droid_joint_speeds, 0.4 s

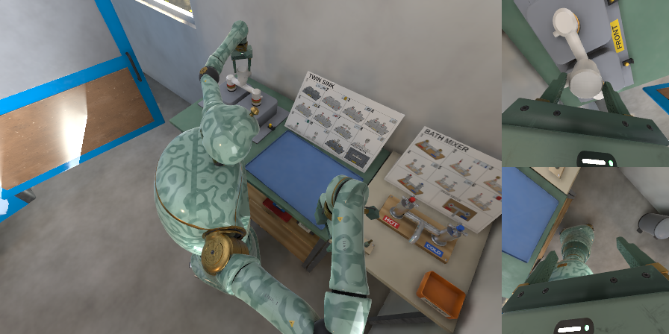R joints 129 48 -88 120 -104 125 -149, 366 -189 380, 0 0 -100, 0 -100 0, 110. L joints 113 102 -79 58 128 -142 -78, 197 774 281, -1 0 -100, -100 -7 1, 67. Torso joints 306. Base. Camera 141 -413 1067, 4 56 -83, 99 -10 -3

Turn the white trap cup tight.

[-0.01, 0.00, 0.00, 0.00, 0.00, -0.01, 0.00, 0.00, -0.10, 0.00, 0.05, -0.01, 0.02, 0.05, 1.43, 0.39, 0.003, 0.000, 0.000, 0.000]
